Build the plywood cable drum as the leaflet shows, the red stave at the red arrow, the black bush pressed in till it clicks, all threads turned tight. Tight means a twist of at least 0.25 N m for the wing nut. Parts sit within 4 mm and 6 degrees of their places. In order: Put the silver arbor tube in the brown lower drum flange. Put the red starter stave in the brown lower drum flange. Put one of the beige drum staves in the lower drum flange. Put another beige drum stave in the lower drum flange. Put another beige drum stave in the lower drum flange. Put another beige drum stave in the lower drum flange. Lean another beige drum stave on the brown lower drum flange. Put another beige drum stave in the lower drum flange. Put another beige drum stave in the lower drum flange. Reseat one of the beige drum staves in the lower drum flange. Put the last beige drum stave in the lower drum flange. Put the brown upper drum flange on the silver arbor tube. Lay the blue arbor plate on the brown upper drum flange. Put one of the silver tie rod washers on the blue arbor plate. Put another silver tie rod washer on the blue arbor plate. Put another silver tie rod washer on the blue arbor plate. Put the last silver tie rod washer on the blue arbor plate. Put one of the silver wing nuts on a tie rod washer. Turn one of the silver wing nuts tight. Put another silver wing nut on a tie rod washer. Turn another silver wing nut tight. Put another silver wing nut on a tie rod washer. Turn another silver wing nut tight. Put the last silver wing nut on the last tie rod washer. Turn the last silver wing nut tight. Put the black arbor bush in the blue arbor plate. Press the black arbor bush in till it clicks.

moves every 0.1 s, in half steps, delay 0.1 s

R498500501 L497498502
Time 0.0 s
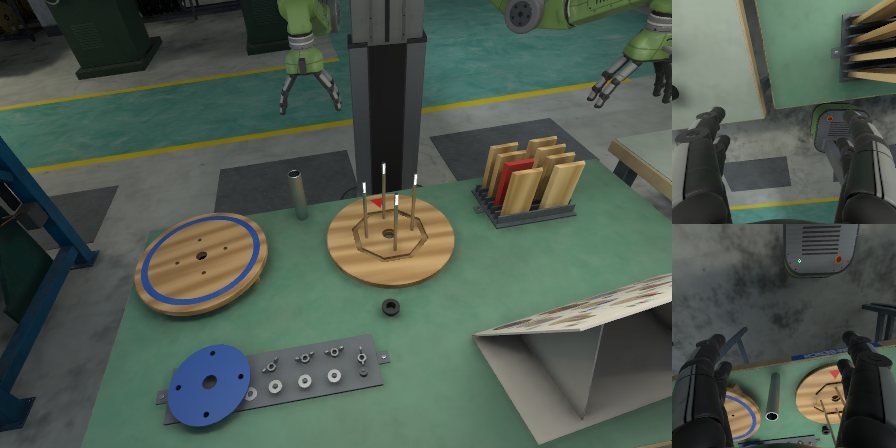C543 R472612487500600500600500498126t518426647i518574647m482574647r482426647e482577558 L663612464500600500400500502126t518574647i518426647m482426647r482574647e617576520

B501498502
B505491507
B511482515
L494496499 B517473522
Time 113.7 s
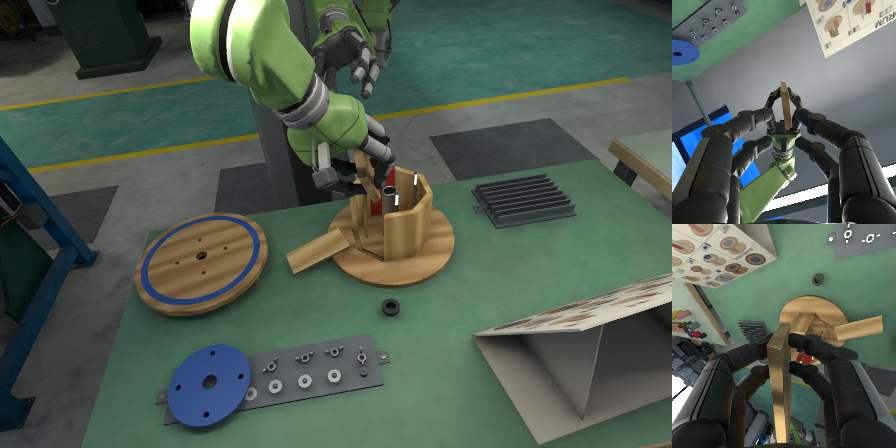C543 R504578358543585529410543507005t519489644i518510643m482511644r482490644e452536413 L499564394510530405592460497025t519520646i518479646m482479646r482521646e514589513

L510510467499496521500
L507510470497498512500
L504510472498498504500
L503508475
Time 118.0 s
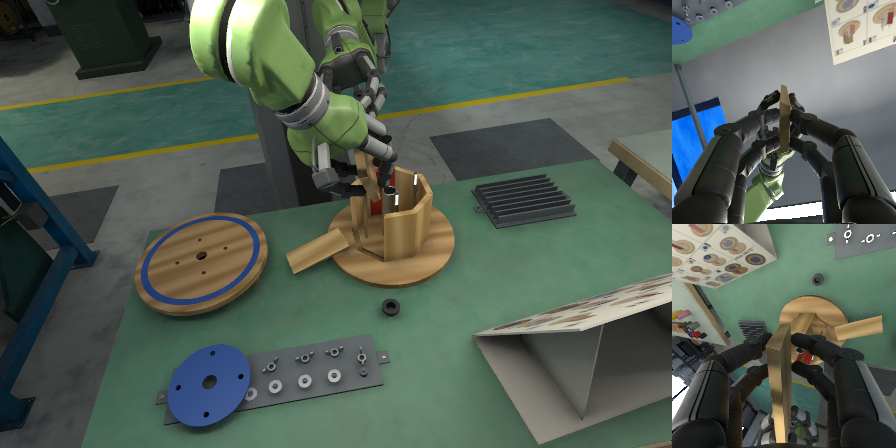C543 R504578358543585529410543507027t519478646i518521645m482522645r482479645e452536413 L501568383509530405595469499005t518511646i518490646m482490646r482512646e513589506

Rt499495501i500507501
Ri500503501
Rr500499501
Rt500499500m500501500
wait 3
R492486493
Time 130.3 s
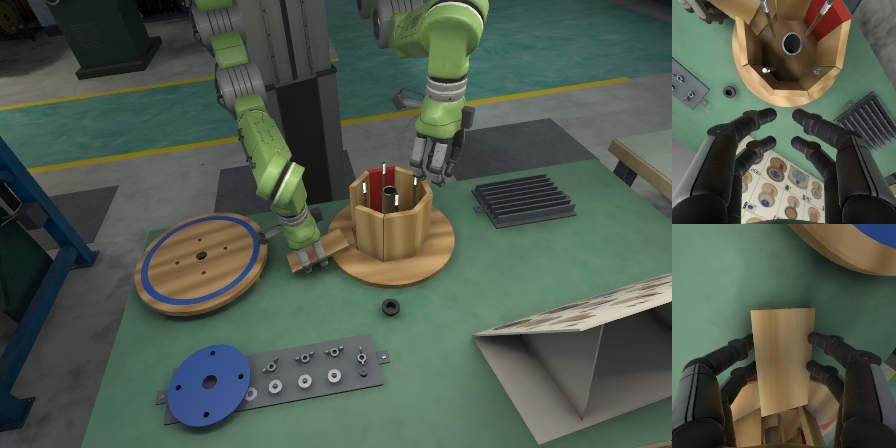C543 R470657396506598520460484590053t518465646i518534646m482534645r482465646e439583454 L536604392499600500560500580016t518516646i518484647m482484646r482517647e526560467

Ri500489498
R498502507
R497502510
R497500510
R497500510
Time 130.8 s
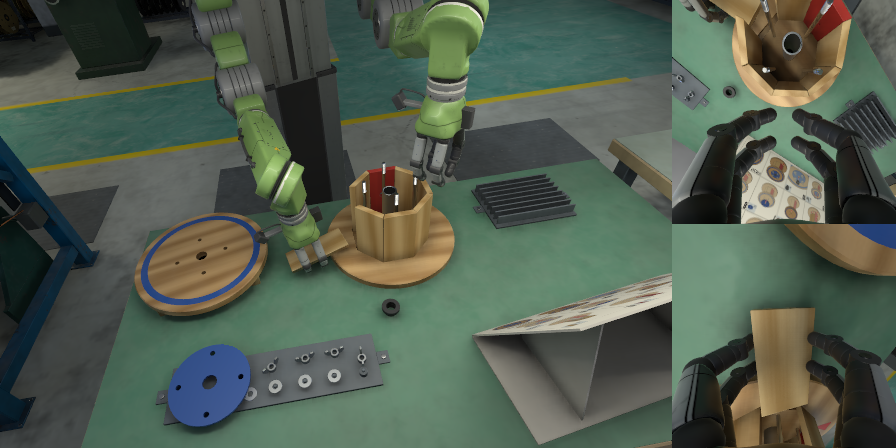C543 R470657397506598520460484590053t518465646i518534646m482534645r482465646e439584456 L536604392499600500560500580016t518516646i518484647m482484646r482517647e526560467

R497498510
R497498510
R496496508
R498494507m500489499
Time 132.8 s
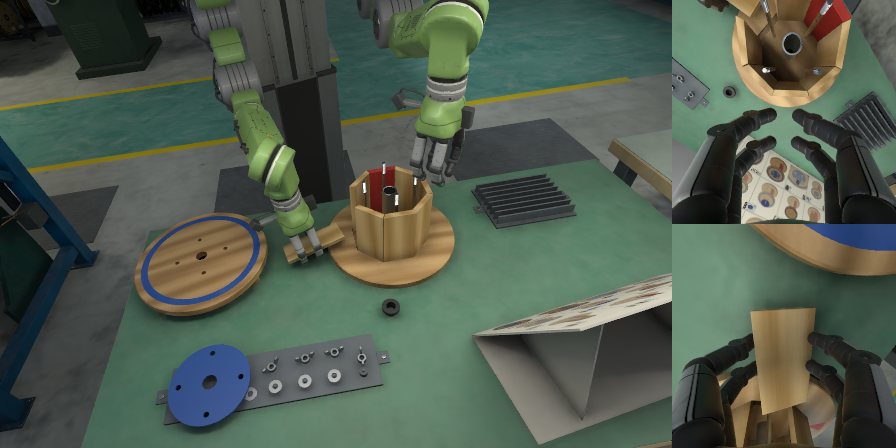C543 R468655400510599510461495592053t518465646i518534646m482534646r482465646e434586466 L536604392499600500560500580016t518516646i518484647m482484646r482517647e526560467

R498502504487502492500
R498502507488502494500
R499502506493502498500
R500500503
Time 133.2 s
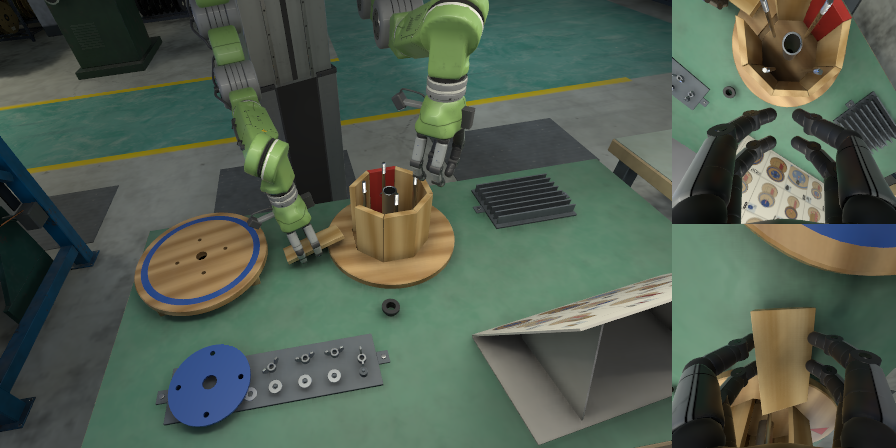C543 R467656401514599502462503593053t518465646i518534646m482534646r482465646e432587472 L536604392499600500560500580016t518516646i518484647m482484646r482517647e526560466

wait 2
Rt500504499i500491498m500492498r500508499
Rt500501500i500497500m500497500r500503500
Rt500499500i500501500m500501500r500499500
Rt500499500i500502500r500499500
Rt500498500i500502500m500502500r500498500
Ri500502500m500502500
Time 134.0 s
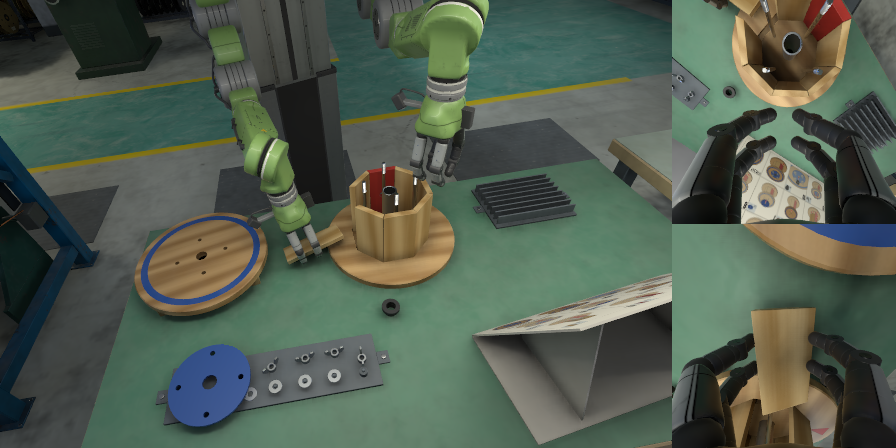C543 R467656401514599502462503593056t518464646i518536646m482535646r482463646e432587472 L536604392499600500560500580016t518516646i518484647m482484646r482517647e526560466

hold
Rm500502500
hold
hold
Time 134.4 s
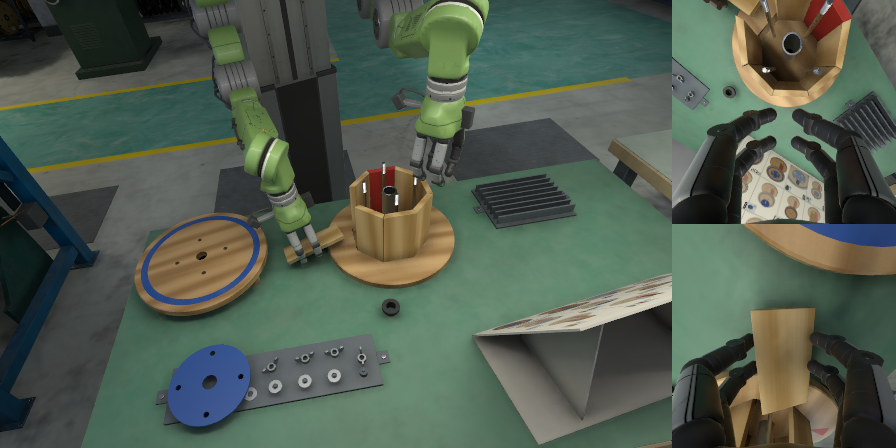C543 R467656401514599502462503593058t518463646i518537646m482536646r482462646e432587472 L536604392499600500560500580016t518516646i518484647m482484646r482517647e526560466

R498496504m500502501
R496494505
R498492507m500501500
R498488507m500499500
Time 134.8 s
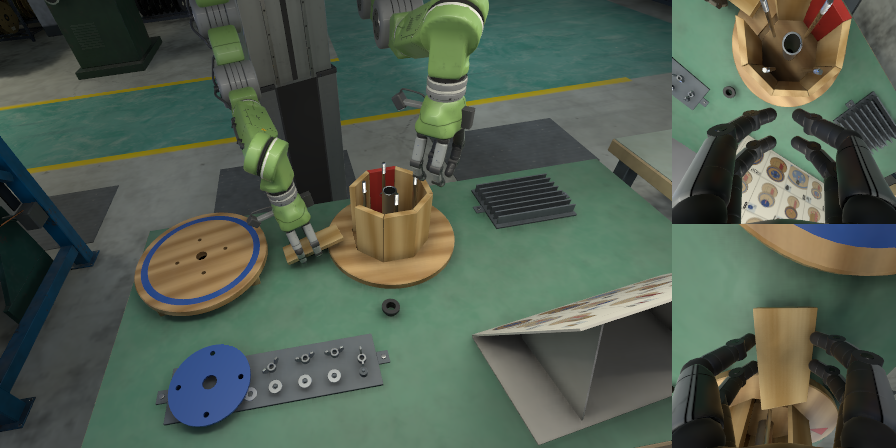C543 R467656401514599502462503593059t518462646i518537646m482538647r482462646e432587473 L536604392499600500560500580016t518516646i518484647m482484646r482517647e526560466

R496486508
R494486509i500501500m500501500
R494486512m500501500
R493486510
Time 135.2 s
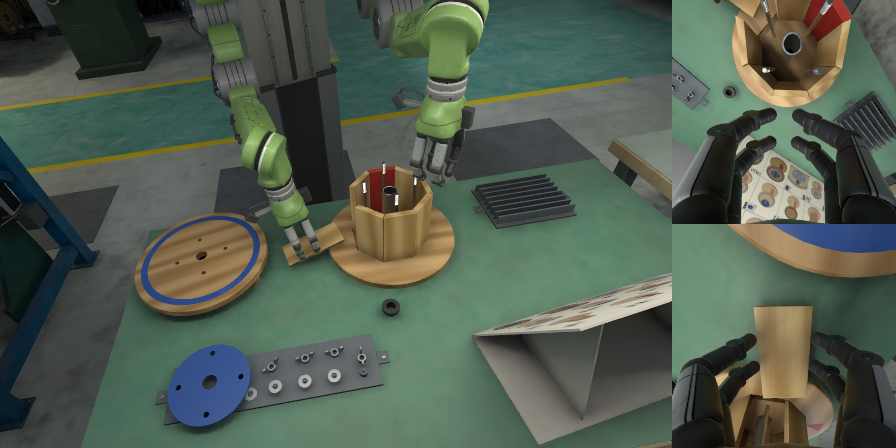C543 R466653403514599502463503593059t518462646i518538646m482538646r482462646e431587475 L536604392499600500560500580016t518516646i518484647m482484646r482517647e526560466

R494486512
R494486512
R494488512t500499500
R494490512
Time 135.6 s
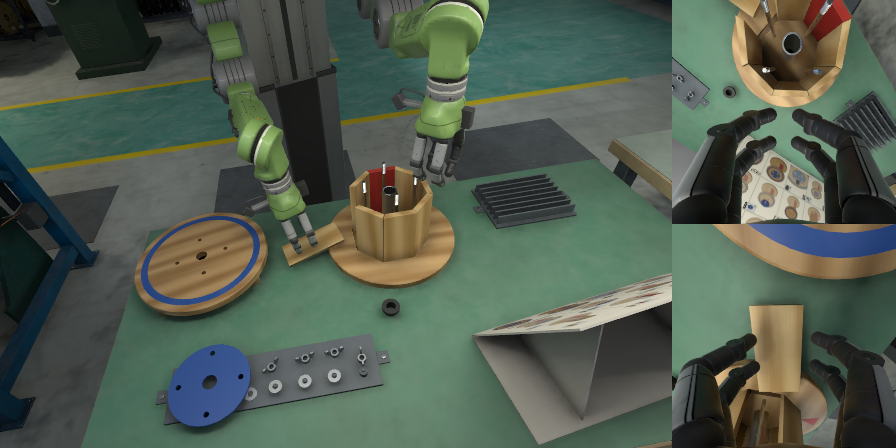C543 R465650405514599502462503593060t518462646i518538646m482538646r482462646e430586477 L536604392499600500560500580016t518516646i518484647m482484646r482517647e526560466

R494492512
R496494511
R498494507
R499496506
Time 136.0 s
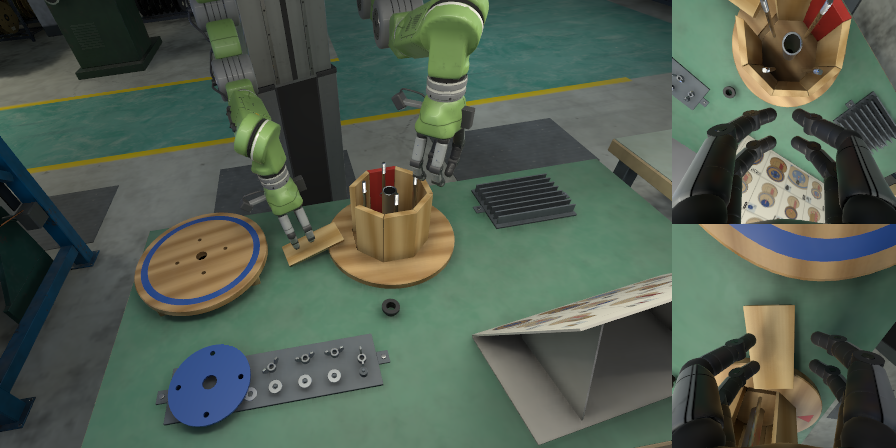C543 R464649407514599502463503593060t518462646i518538646m482538646r482462646e430586479 L536604392499600500560500580016t518516646i518484647m482484646r482517647e526560466

hold
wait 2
Rt500496501i500504501m500504501r500496501
Rt500480501i500520501m500520501r500480501
Rt500458495i500543495m500543495r500457495
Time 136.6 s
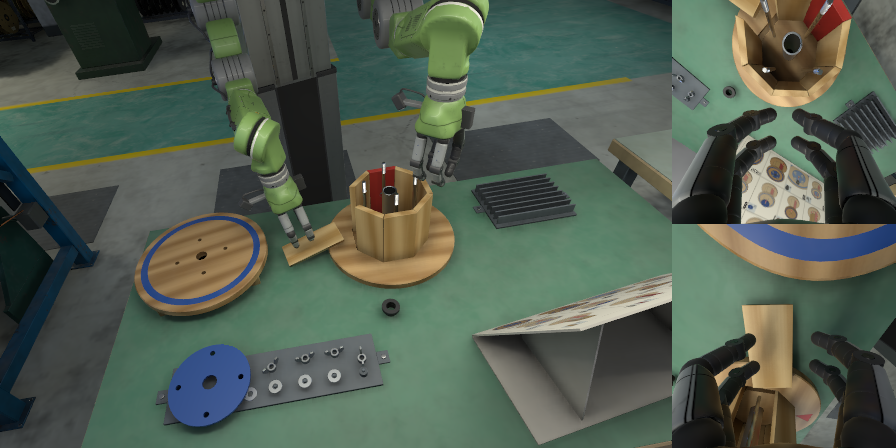C543 R464649407514599502462503593066t518459647i518541647m482541647r482460647e430586479 L536604392499600500560500580016t518516646i518484647m482484646r482517647e526560466

Rt500451485i500553484m500553484r500447485
Rt500461482i500544481m500544481r500456481
Rt500478486
Rt500490492
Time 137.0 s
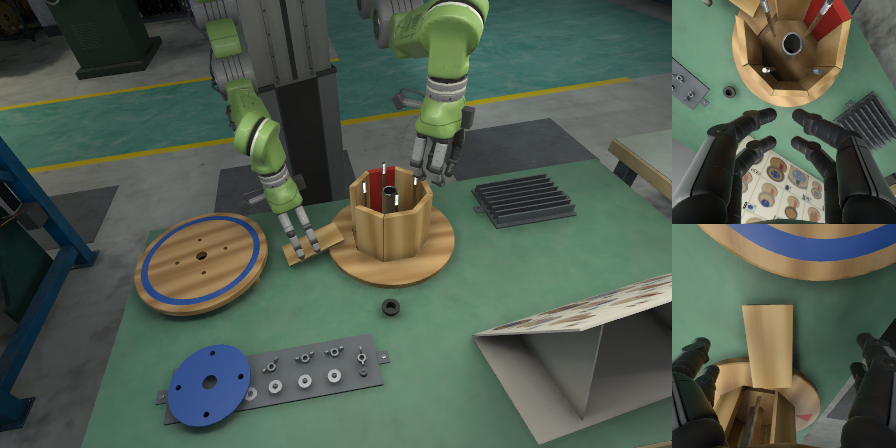C543 R464649407514599502462503593126t518408635i518597633m482597633r482403633e430586479 L536604392499600500560500580016t518516646i518484647m482484646r482517647e526560466

Rt500493493
Rt500498498
Ri500500499
R500490503t500506505i500494504m500493504r500506504
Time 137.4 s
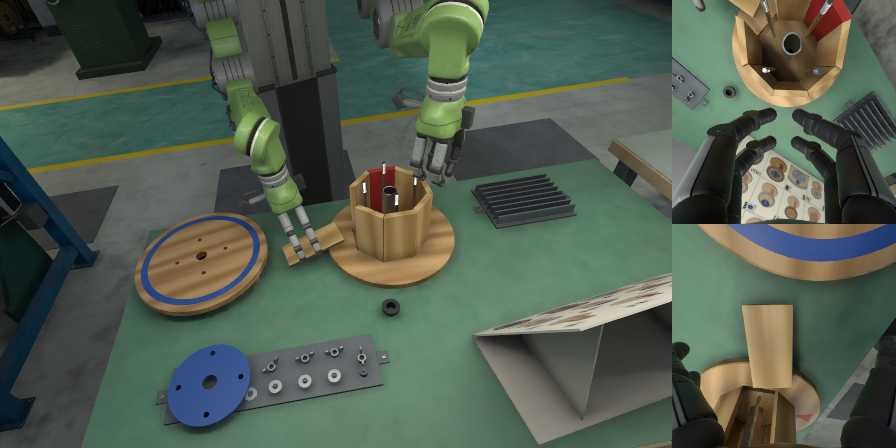C543 R464649407514599502462503593126t518399627i518602629m482602629r482398629e430586479 L536604392499600500560500580016t518516646i518484647m482484646r482517647e526560466

R500474503t500512509i500488507m500487507r500512507
R501468502500510500500t500511509i500488508m500488507r500513508
R506474501504528499500t500507506i500489507m500489507r500512508
R510482500507542500500t500505504i500492505m500496503r500504503
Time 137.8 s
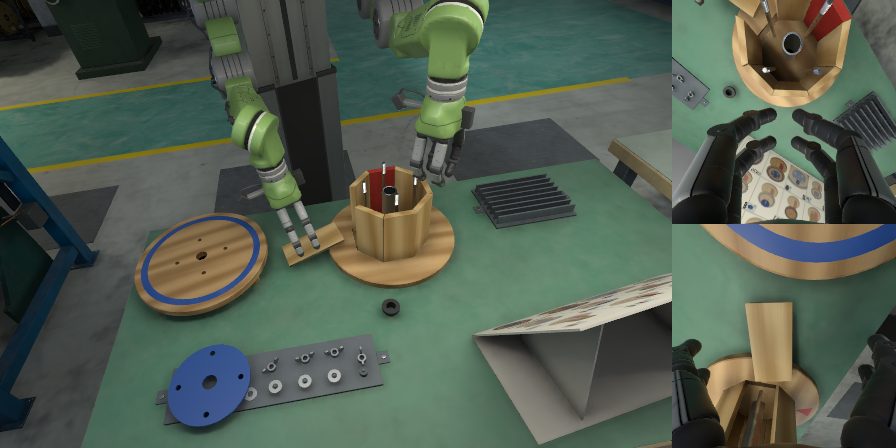C543 R464644407514599502467503594126t518410636i518591636m482590636r482410636e430585479 L536604392499600500560500580016t518516646i518484647m482484646r482517647e526560466

R513490500509550498500t500501501i500496502m500499501
R512494499509554498500t500508504i500487506m500489505r500511505
R512496499510556500500t500503502i500499501m500498502r500503502
R510498500510556500500t500506503i500492504m500491504r500509504
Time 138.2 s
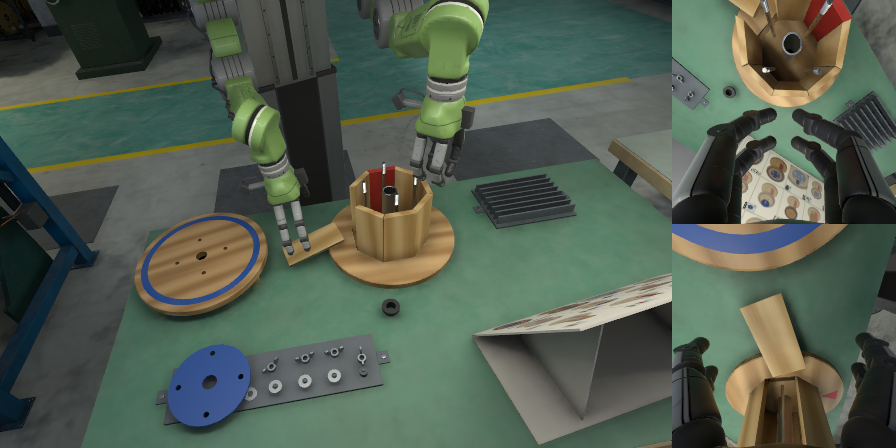C543 R466642406516599502504497600126t518416640i518580642m482582641r482418641e430586477 L536604392499600500560500580016t518516646i518484647m482484646r482517647e526560466

R509498498510556500500t500499500i500505498m500503499r500497499
R509498498510556500500i500504498
R508498497510558500500
R508500497510558500500
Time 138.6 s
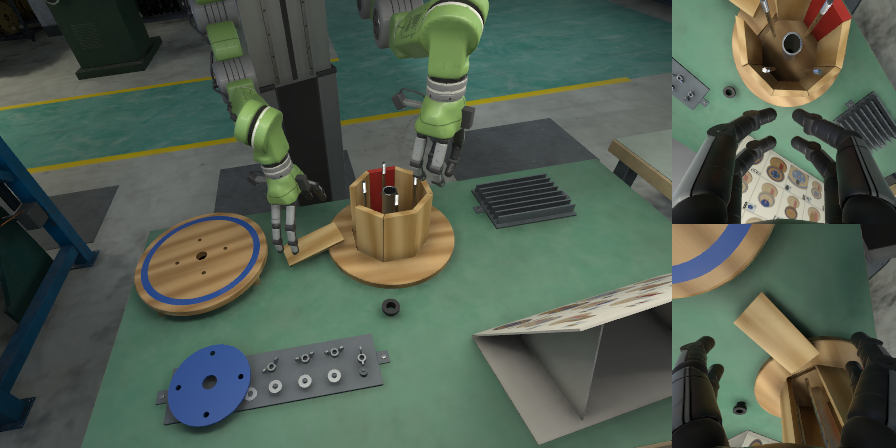C543 R468642406517599503544490589126t518416641i518583641m482583641r482417641e431587476 L536604392499600500560500580016t518516646i518484647m482484646r482517647e526560466

R506500498510556500500
R506500498510556500500
R506500498511556502500
R506500498511550502500
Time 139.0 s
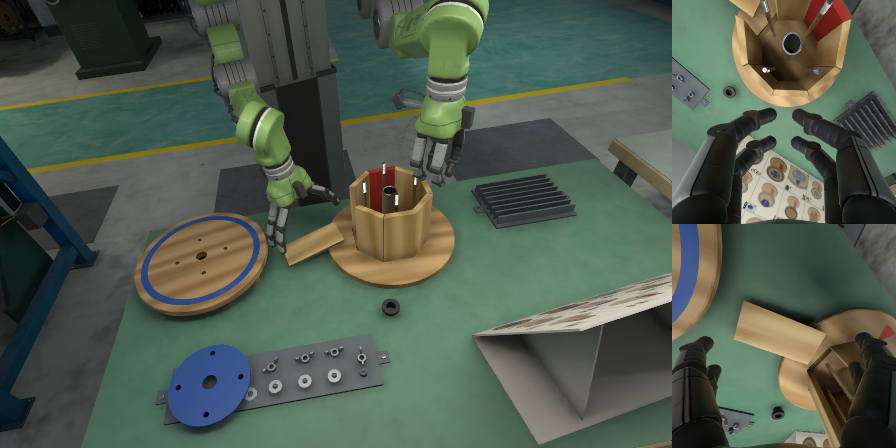C543 R470642405518598503576484563126t518416641i518584640m482584641r482416641e431588475 L536604392499600500560500580016t518516646i518484647m482484646r482517647e526560466

R506500498508542501500
R503500500506530501500
R501498502503518500500
R501498502500510500500
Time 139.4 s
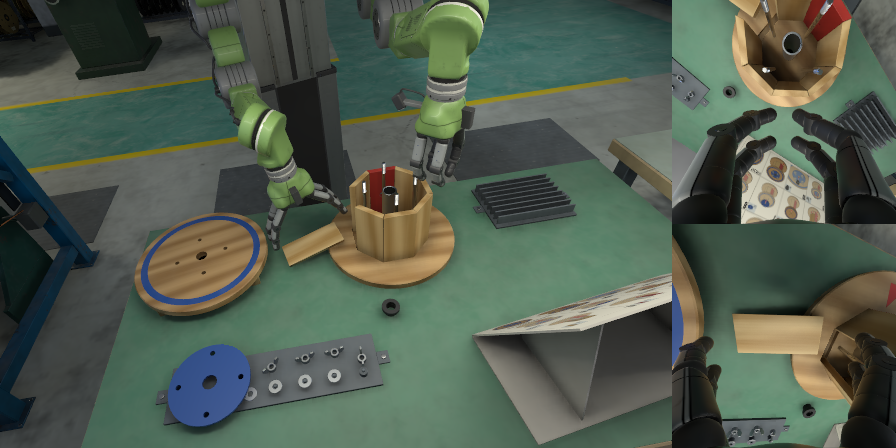C543 R471643404518598504591482538126t518416641i518584640m482584641r482416641e432589474 L536604392499600500560500580016t518516646i518484647m482484646r482517647e526560466

hold
R501498502500500500500
hold
hold
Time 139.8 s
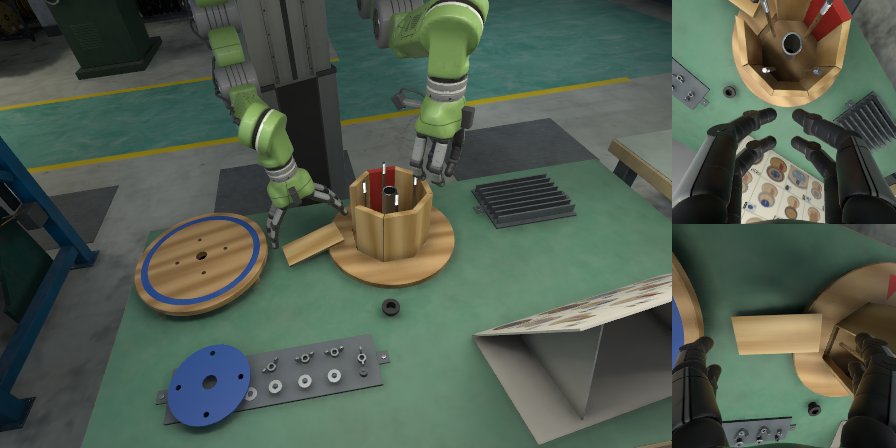C543 R471642404518598504592482536126t518416641i518584640m482584641r482416641e432589474 L536604392499600500560500580016t518516646i518484647m482484646r482517647e526560466

R500500503
hold
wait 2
R498516501
R500532500500500503500
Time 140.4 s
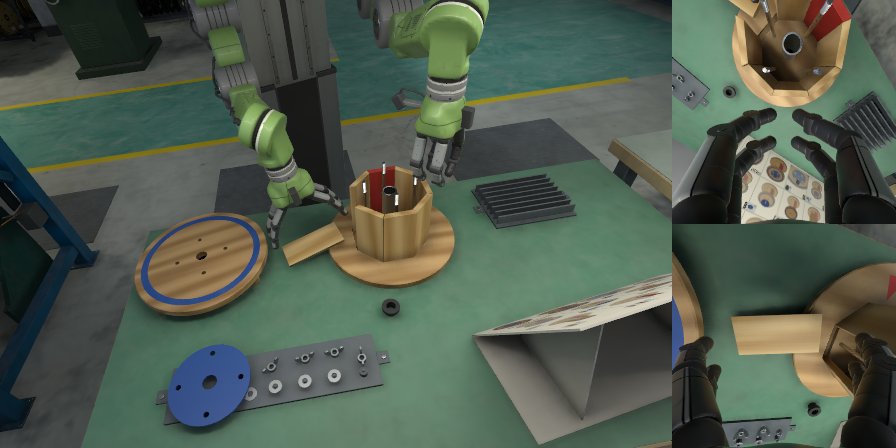C543 R471643404518598504591482536126t518416641i518584640m482584641r482416641e432589474 L536604392499600500560500580016t518516646i518484647m482484646r482517647e526560466

R500542500
R501544502497498502500
R500540503497500502500
R501534502
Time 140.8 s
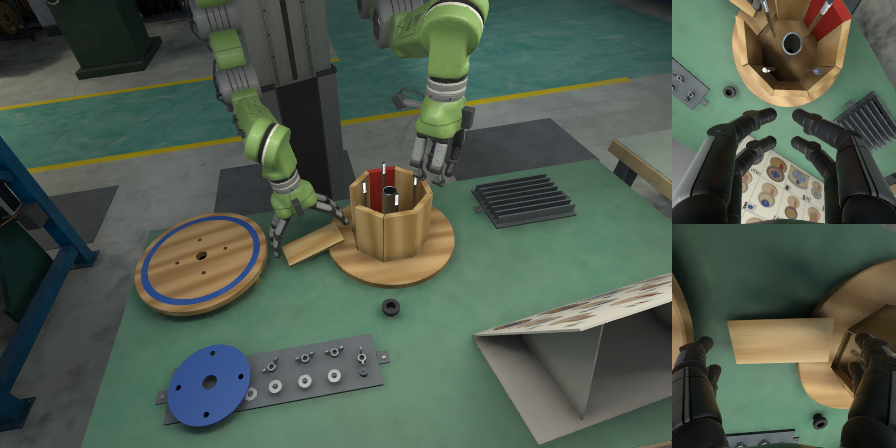C543 R471652404516599503592484537126t518416641i518584640m482584641r482416641e432591474 L536604392499600500560500580016t518516646i518484647m482484646r482517647e526560466

R501528502498500501500
R502524503
R502514503500500500500
hold
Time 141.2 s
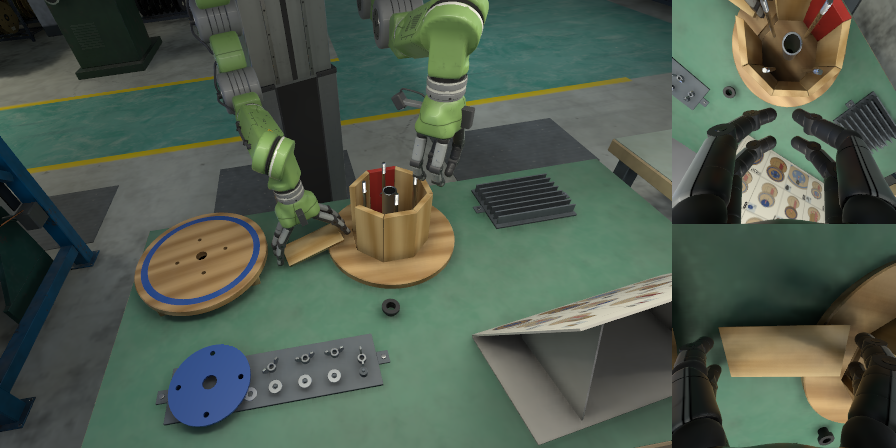C543 R471658404515599503592485537126t518416641i518584640m482584641r482416641e432592473 L536604392499600500560500580016t518516646i518484647m482484646r482517647e526560467

hold
hold
Rt500507504i500494504m500493504r500506504
Rt500513506i500488506m500488506r500512506
Ri500487505m500488505r500512505
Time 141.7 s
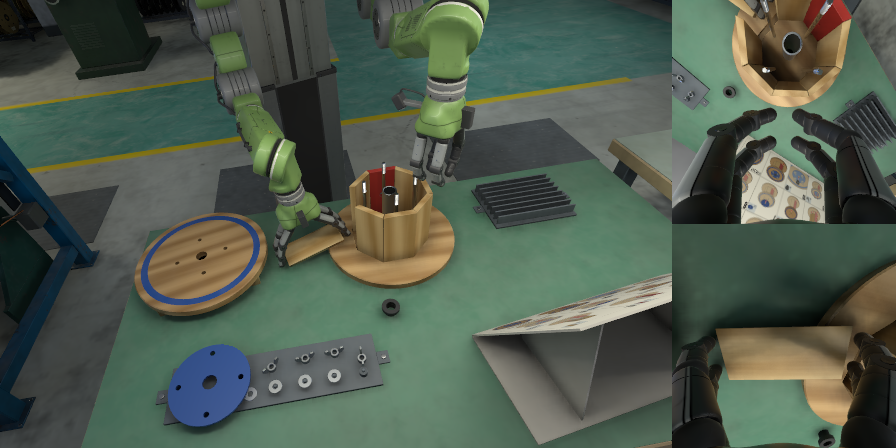C543 R471658404515599503592484536126t518422644i518580644m482579644r482421644e432592473 L536604392499600500560500580016t518516646i518484647m482484646r482517647e526560466

Ri500487504m500487504r500513504
Rt500521505i500466507m500465507r500534507
Rt500538506i500443504m500442504r500558504
Rt500541506i500439503m500438503r500563503
Rt500537506i500444504m500443504r500558504
Rt500531506i500453506m500452506r500549506
Rt500523505i500465507m500464507r500536507
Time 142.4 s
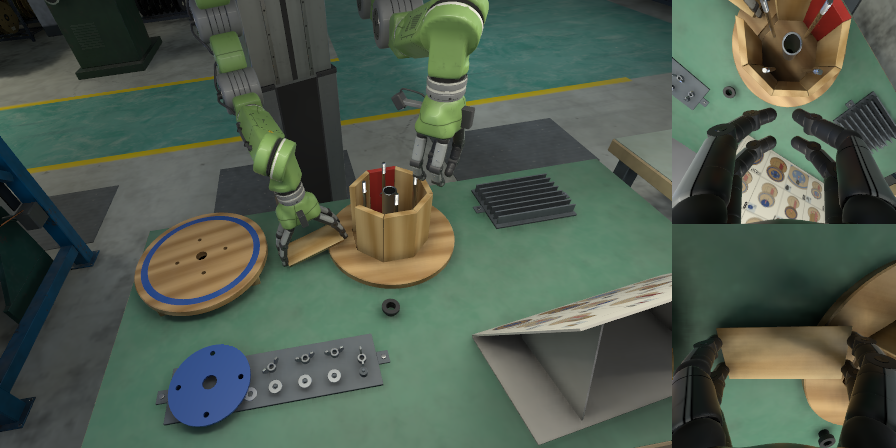C543 R471658404515599503592485537126t518424645i518575645m482575645r482424645e432592473 L536604392499600500560500580016t518516646i518484647m482484646r482517647e526560466

Rt500516504i500475506m500474506r500527506
Rt500512504i500482506m500481506r500520506
Rt500509503i500487505m500486505r500515505
R498490501t500506502i500492503m500491503r500510503 L494496502499510498500t500506500i500494500m500494500r500505500
R492474499t500507502i500490503m500489504r500511504 L486494501499524498500
R490456493t500509503i500487504m500486505r500515505 L474490499497538500500
R492446489t500510503i500486505m500485505r500516505 L466486498494550499500
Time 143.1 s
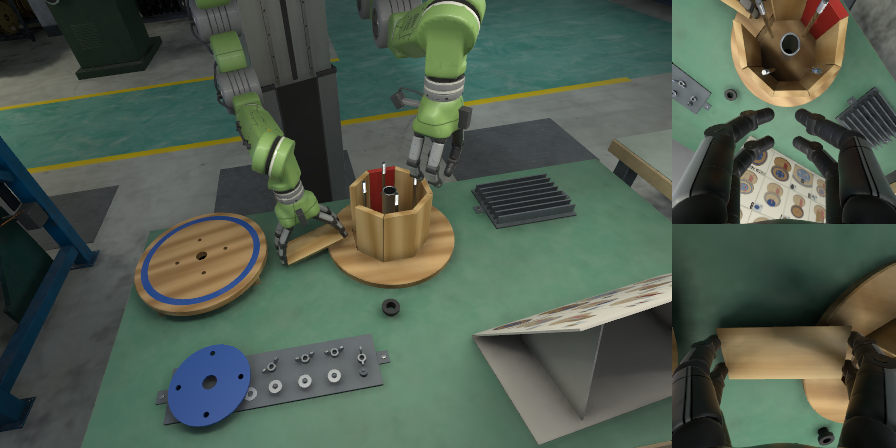C543 R470655403515599503592485537126t518424645i518576645m482576645r482424645e432591473 L534603392500600500568500573026t518521646i518479647m482479646r482521647e524559467

R499436476502498499500t500512504i500482506m500481506r500520506 L463486498490556497500
R510428460505496496500t500517505i500475507m500474507r500527507 L463486498488556497500
R518420441507494492500t500515504i500478506m500477506r500524506 L463486498484556495500
R523414427512492489500t500514504i500480505m500479505r500522506 L463488498482556493500
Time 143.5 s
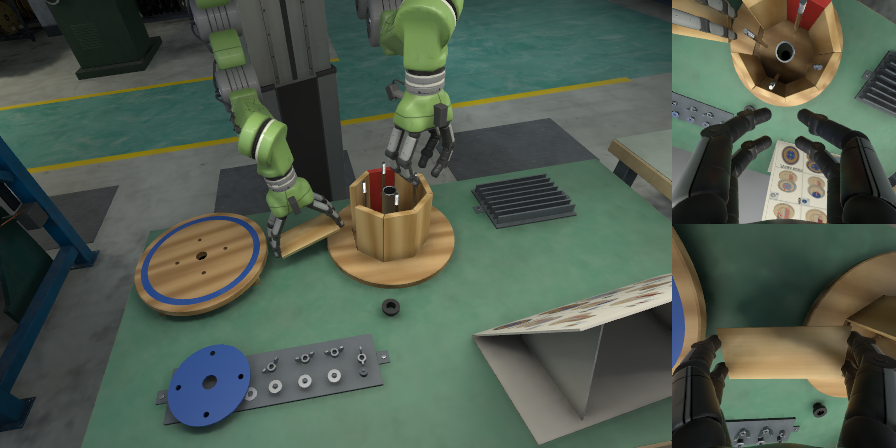C543 R471641397518598505591482538126t518424645i518575645m482575645r482424645e435587464 L526601391500600492591503541028t518522646i518478647m482478646r482522647e521560470

R526408418514492485500t500512504i500482505m500481505r500520506 L463488498481554492500
R526408415517492482500t500511504i500484505m500483505r500519506 L466488498480552490500
R524408416516492481500i500485505m500484505r500517505 L464488499478552487500
R524408416516490481500t500514504i500482505m500481506r500521506e514412386 L464488499476552485500e492518519
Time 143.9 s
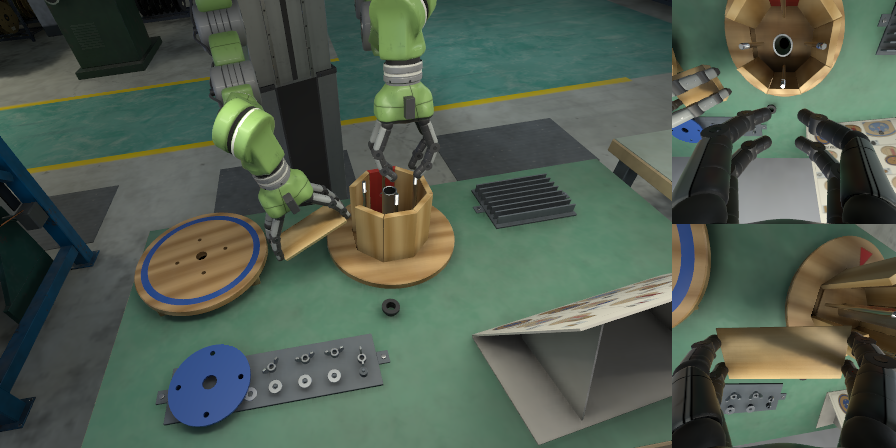C543 R476623379528594517585467540126t518424645i518575645m482575645r482424645e439574440 L519598389501597477600499502028t518522646i518478647m482478646r482522647e517565477

R522410420514492482500t500520505i500471507m500470507r500532507e512406390 L466488501474550482500
R524412422510492483500t500522506i500468507m500467507r500534507 L467490503473548481500e486524541
R521424432506494488500t500520505i500471507m500470507r500531507 L467490503473546478500e487524542
R519432443503496490500t500517504i500475506m500474506r500527506 L467488500475546477500e491520542
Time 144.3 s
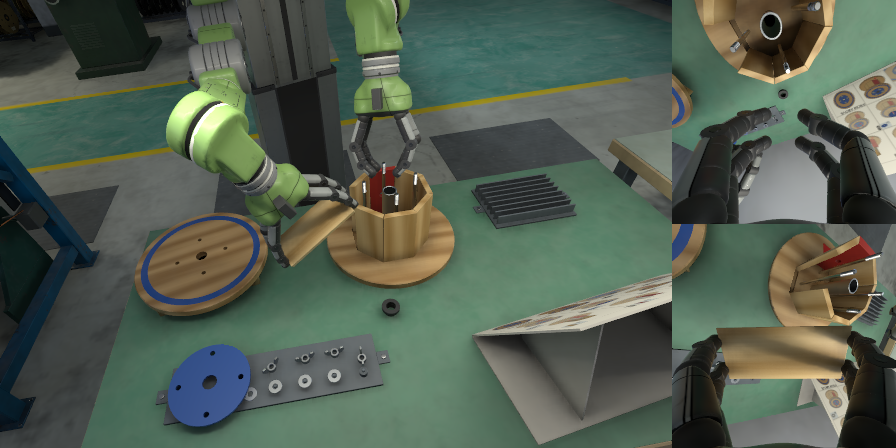C543 R481604362538588528578453542126t518425645i518575645m482575645r482425645e442555418 L511596388502591459593483467028t518522646i518478647m482478646r482522647e515570486

R516448455501496494500t500515504i500479506m500477506r500524506 L468490501473544475500
R513460468t500513504i500481506m500480506r500521506 L467488500471542472500
R508474481t500512504i500483505m500482505r500519505 L467490500471542469500
R504484492497500500500t500510504i500485505m500484505r500517505 L467492500473540468500
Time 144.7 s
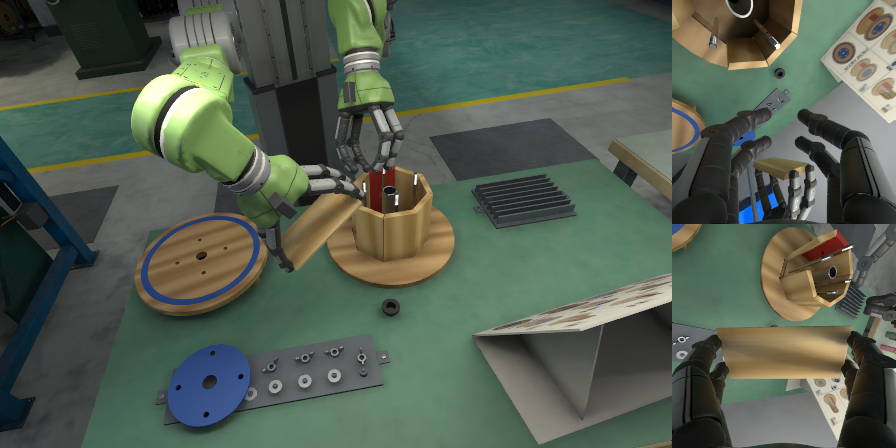C543 R484595353540586531575450543126t518424645i518576645m482576645r482424645e443544410 L504593387504581441573457446028t518522646i518478647m482478646r482522647e513575495

R502492499i500486505r500516505 L467490500473538465500
Rt500510503i500486504m500485505 L467490500472536463500
Rt500513503i500483505m500481505r500520505 L469492499471534462500
Rt500521505i500470507m500469507r500532507 L469492496473532461500
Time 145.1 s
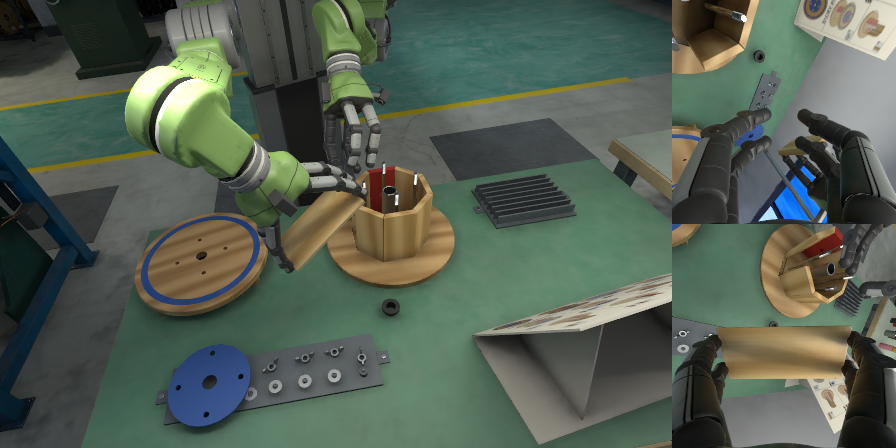C543 R484593352541586530575450544126t518424645i518576645m482576645r482424645e443544409 L497591386505567426542431441028t518522646i518478647m482478646r482522647e512580502

Rt500520505i500471507m500470507r500531507 L469490496475530457500
Rt500516504i500476506m500474506r500526506 L468490494475528457500
Rt500514504i500480506m500478506r500522506 L466494495475528454500
Rt500512503i500482505m500481505r500520505 L467492493477526453500
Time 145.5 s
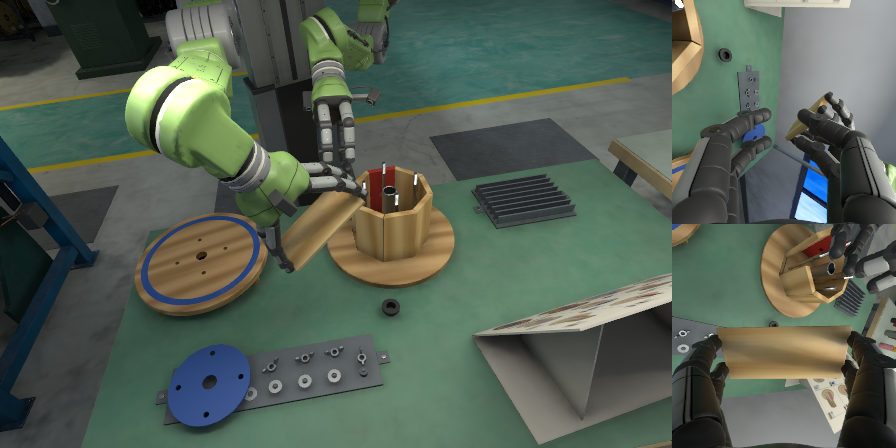C543 R484593352541586530575450544126t518425645i518576645m482575645r482425645e443544409 L490589384505550414505414450028t518522646i518478647m482478646r482522647e512583507

Rt500511504i500485505m500483505r500517505 L467492490478522451500
Rt500510503i500487504m500485505r500516505 L467494483479520453500
Rt500509503i500488504m500487504r500515505 L474500472484516459500
Ri500489504r500514505 L485504464489510473500
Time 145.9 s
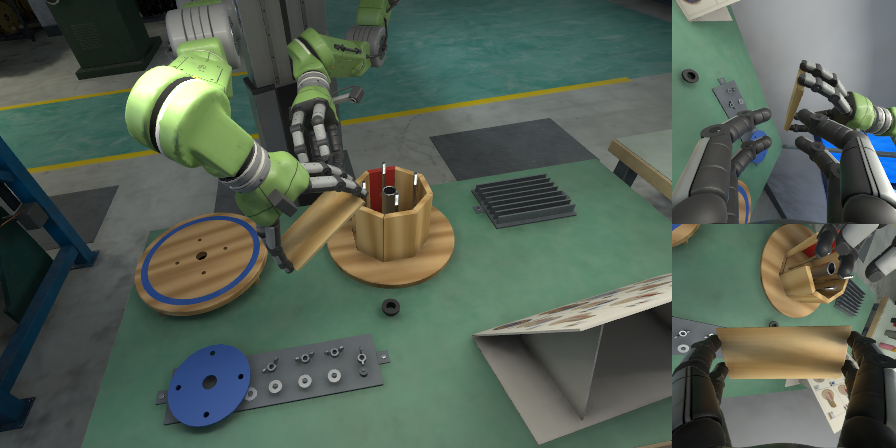C543 R484593352541586530575450544126t518424645i518576645m482576645r482424645e443544409 L483588380506535406467412466028t518522646i518478647m482478646r482522647e510585507

Rm500487504 L494508459495506486500
L500512460
Rt500512504i500483505m500482505r500519505 L504508469
Rt500523506i500466507m500465507r500536507 L505504486
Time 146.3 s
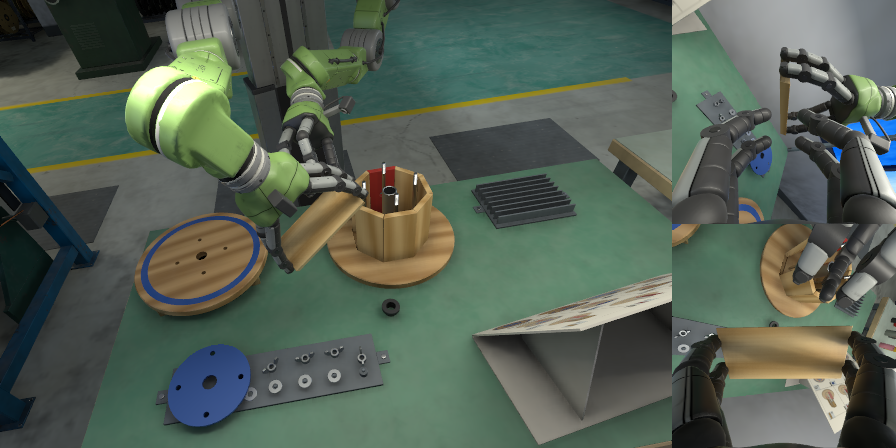C543 R484593352541586530575450544126t518424645i518576645m482576645r482424645e443544409 L482590371505531405458415470028t518522646i518478647m482478646r482522647e508584500

Rt500532506i500454506m500453506r500548506 L502500499
Rt500525506i500464507m500463507r500538507
Rt500520505i500472507m500470507r500531507
Rt500516504i500477506m500476506r500525506
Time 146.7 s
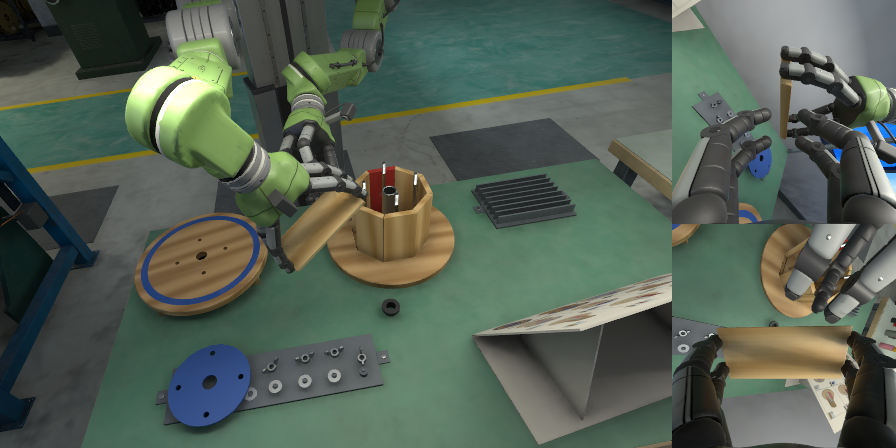C543 R484593352541586530575450544126t518425645i518575645m482575645r482425645e443544409 L482590370505531405458414470028t518522646i518478647m482478646r482522647e508584500

Rt500513504i500481506m500480506r500521506
Rt500511503i500484505m500482505r500518505 L501498502
Rt500510503i500486504m500484505r500516505
Rt500509503i500487504m500485505r500515505
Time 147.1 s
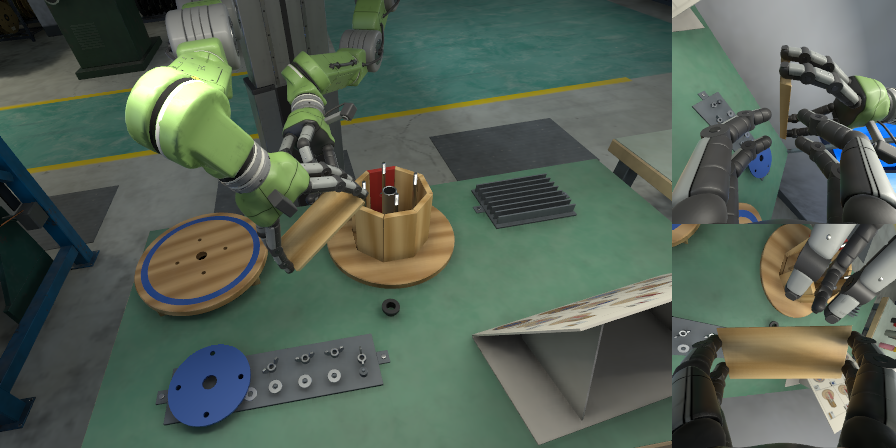C543 R484593352541586530575450544126t518424645i518576645m482576645r482424645e443544409 L482590369505531405458414470028t518522646i518478647m482478646r482522647e508584500

Ri500488504m500486504r500514504
Ri500489504m500487504
Rt500516505i500480506m500478506r500523506
Rt500517504i500477506m500475506r500526506
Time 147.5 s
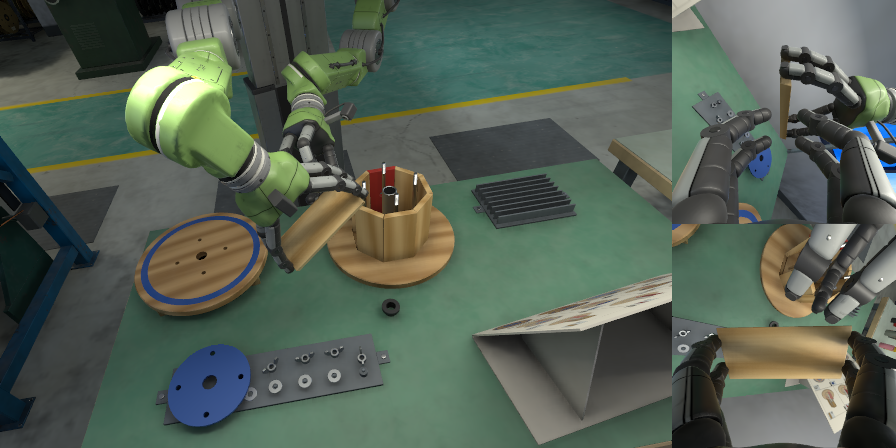C543 R484593352541586530575450544126t518425645i518576645m482576645r482425645e443544409 L482590370505531405458414470028t518522646i518478647m482478646r482522647e508584500

R501496504t500514504i500480506m500478506r500522506
Rt500512504i500482506m500481506r500519506
Rt500510503i500485505m500483505r500516505
Rt500509503i500487504m500485505r500515505
Rt500510503i500488504m500486505 L501500502499500498500
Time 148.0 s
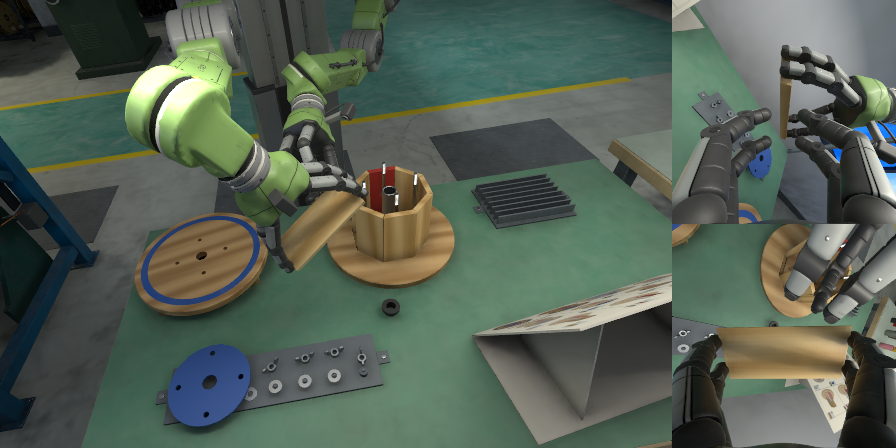C543 R484593352541586530575450544126t518424645i518576645m482576645r482424645e443544409 L482590369505531405458414470028t518522646i518478647m482478646r482522647e508584500

L503504488
L505508474497502500500
R501498504t500513504i500483505m500480506r500519505 L505510466497502500500
Rt500522506i500468507m500466507r500533507 L503510468
